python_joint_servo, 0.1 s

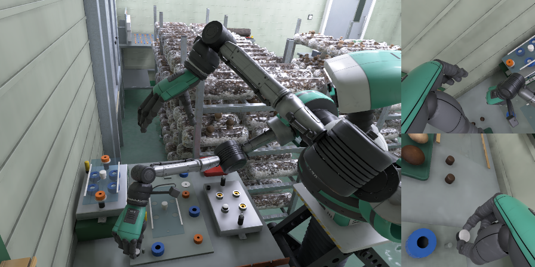R joints 60 3 -30 53 52 -74 -44, 631 -7 39, 1 1 -100, 42 91 1, 7, tips 15 31 124, 16 61 126, 6 44 68, -9 40 60, -21 40 55. L joints 127 8 -83 68 -97 94 -120, 533 -50 426, -1 0 -100, -100 0 1, 96, tips 15 12 123, 21 -106 124, 4 -106 125, -13 -107 122, -28 -104 102. Torso joints 268. Base. Camera 604 525 720, -22 -85 -48, -97 22 6
right.servo_j([1.053, 0.055, -0.530, 0.933, 0.910, -1.287, -0.760])
right.gripper.move(0.007)
right.move_thumb(0.015, 0.031, 0.124)
right.move_index(0.016, 0.061, 0.126)
right.move_middle(0.006, 0.044, 0.068)
right.move_ring(-0.009, 0.040, 0.060)
right.move_little(-0.021, 0.040, 0.055)
left.servo_j([2.218, 0.139, -1.451, 1.190, -1.695, 1.638, -2.101])
left.gripper.move(0.096)
left.move_thumb(0.015, 0.012, 0.123)
left.move_index(0.021, -0.106, 0.124)
left.move_middle(0.004, -0.106, 0.125)
left.move_ring(-0.013, -0.107, 0.122)
left.move_little(-0.028, -0.104, 0.102)
torso.move(0.268)
base.move(0.000, 0.000, 0.000)

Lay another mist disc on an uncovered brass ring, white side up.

right.servo_j([1.056, 0.054, -0.530, 0.932, 0.911, -1.289, -0.759])
right.gripper.move(0.000)
right.move_thumb(0.016, 0.042, 0.121)
right.move_index(0.017, 0.050, 0.122)
right.move_middle(0.006, 0.044, 0.066)
right.move_ring(-0.010, 0.040, 0.058)
right.move_little(-0.021, 0.040, 0.053)
